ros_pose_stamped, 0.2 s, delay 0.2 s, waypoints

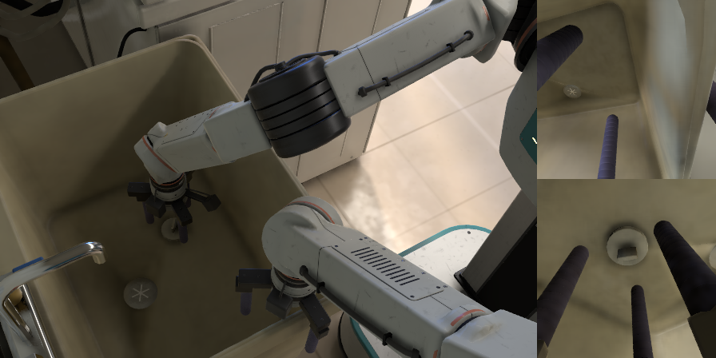R 554 -441 46, 0 0 -100, 0 100 0, 80. L 506 -92 266, 0 0 -100, 0 100 0, 116. Camera 765 198 1215, -31 -45 -83, -87 49 5
right_pose: {position: {x: 0.5544, y: -0.4412, z: 0.0460}, orientation: {x: -0.001, y: -1.000, z: 0.000, w: 0.000}}
right_gripper: {position: 0.0800}
left_pose: {position: {x: 0.5057, y: -0.0921, z: 0.2655}, orientation: {x: 0.000, y: -1.000, z: -0.001, w: 0.001}}
left_gripper: {position: 0.1160}

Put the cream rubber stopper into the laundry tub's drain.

right_pose: {position: {x: 0.5552, y: -0.4411, z: 0.0178}, orientation: {x: 0.000, y: -1.000, z: 0.000, w: 0.001}}
left_pose: {position: {x: 0.5053, y: -0.0922, z: 0.2655}, orientation: {x: 0.000, y: -1.000, z: -0.001, w: 0.000}}
